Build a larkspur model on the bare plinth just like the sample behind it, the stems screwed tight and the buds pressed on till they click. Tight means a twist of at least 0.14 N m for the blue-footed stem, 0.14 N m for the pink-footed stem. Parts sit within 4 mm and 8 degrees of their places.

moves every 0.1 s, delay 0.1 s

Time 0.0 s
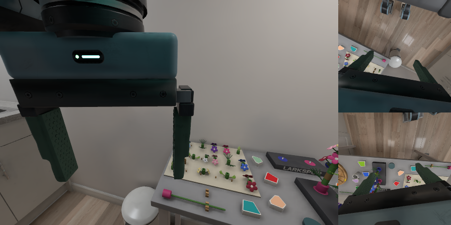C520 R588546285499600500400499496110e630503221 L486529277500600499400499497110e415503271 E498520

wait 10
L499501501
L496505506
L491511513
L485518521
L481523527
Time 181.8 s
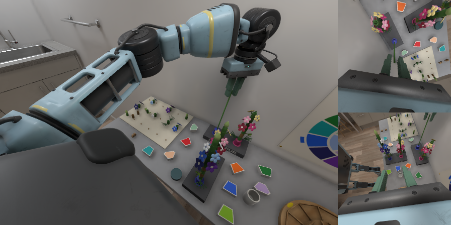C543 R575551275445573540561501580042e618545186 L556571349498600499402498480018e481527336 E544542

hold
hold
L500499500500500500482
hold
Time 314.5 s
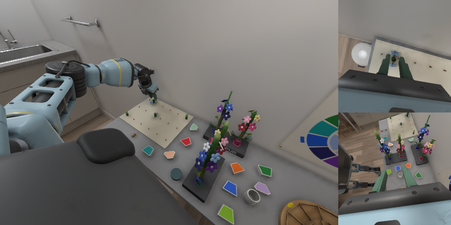C543 R575550275445573540561501580042e618545186 L473624417519594528582500443025e418549342 E544542

L500513500
L500507500
L500502500
hold
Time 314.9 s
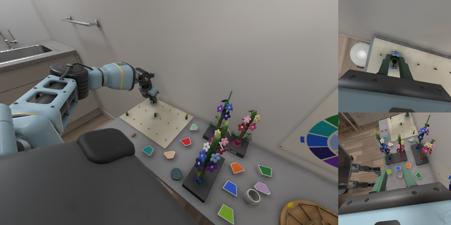C543 R575550275445573540561501580042e618545186 L473628417519594528582500443025e420551342 E544542

hold
L500500500500500500475
hold
hold
hold
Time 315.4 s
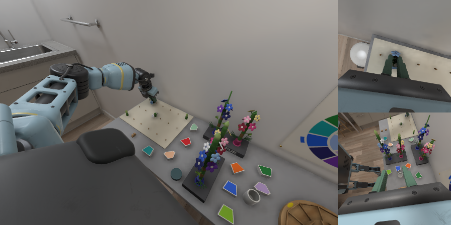C543 R575550275445573540561501580042e618545186 L473628417519594528582500443013e420551342 E544542

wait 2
L500489500e499492500
L501477499
L505468496500501500500
L511466491500503500500
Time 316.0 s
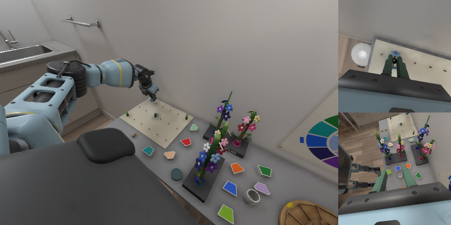C542 R575551275445573540561501580042e618546186 L474621416519594529582501443013e418548342 E544542

L523465483500506500500
L532469475499509500500
L538470471499511500500
L539471470500511500500
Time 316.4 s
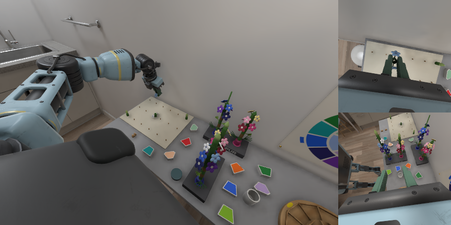C543 R575551275445573540561501580042e618545186 L487606407523594526574500433013e417543342 E544542

L539472469500511500500
L539472469499511500500e512487503
L538472470499511500500
L538471470500511500500
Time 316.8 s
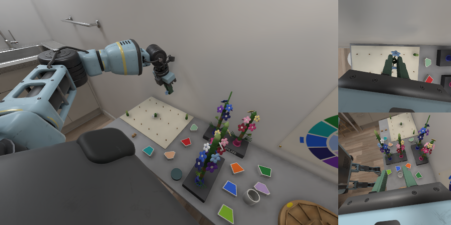C543 R575551276445573541561501580042e618546186 L504594394527594521562500422013e422539343 E544542

L538472470500511500500
L538471470500511500500
L538472470500510500500
L539471469500510500500e527485501
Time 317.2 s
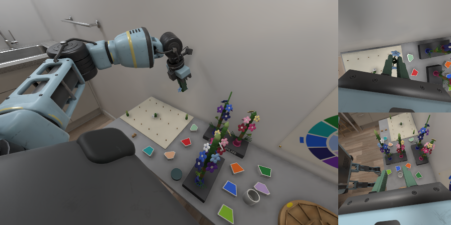C543 R575551276445573540561501580042e618546186 L520582381530594517549500413013e432534345 E544542

L538472469499511500500e529484501
L537472470499511500500e528483499
L538470470500511499500
L538472470500511500500
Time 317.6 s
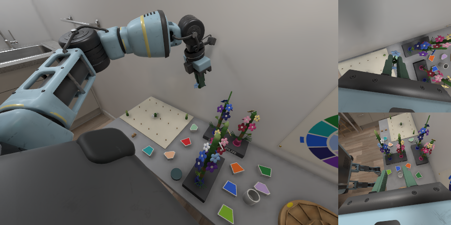C543 R575551275445573541561501580042e618545186 L537569368533594512534500406013e444527345 E544542

L535475472500510500500
L530477476500508500500
L522483483500506499500
L514489489500504499500
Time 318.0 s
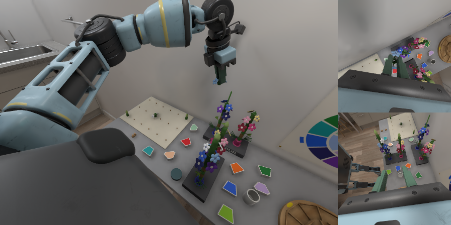C542 R575551275445573540561501580042e618546186 L550559358534594507522500402013e456522343 E544542

L506495495
hold
hold
L506502493
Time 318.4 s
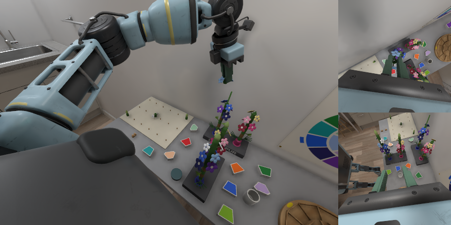C543 R575551275445573540561501580042e618546186 L552558356534594507521500402013e458522342 E544542

L513505486500501501500
L515507484
L512508488
L506510493
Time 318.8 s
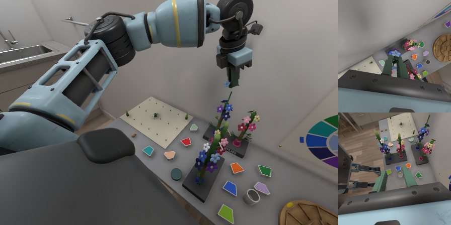C542 R575551275445573540561501580042e618545186 L557561351533594507520500402013e462522341 E544542

L502512497
L500515500
L500519500
L500523500e497506502
